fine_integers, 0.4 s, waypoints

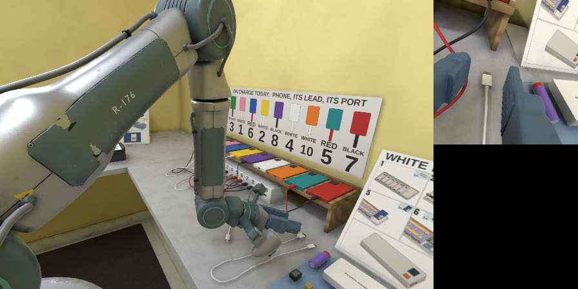R 547 271 56, 94 0 -34, 4 -99 10, 40. Base. Camera 225 -164 426, 21 94 -28, 98 -21 4
54680,27057,5647,25223,1323,17702,4032,0,0,0

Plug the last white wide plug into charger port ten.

55387,26570,4953,25113,1158,17616,4056,5,-11,-2
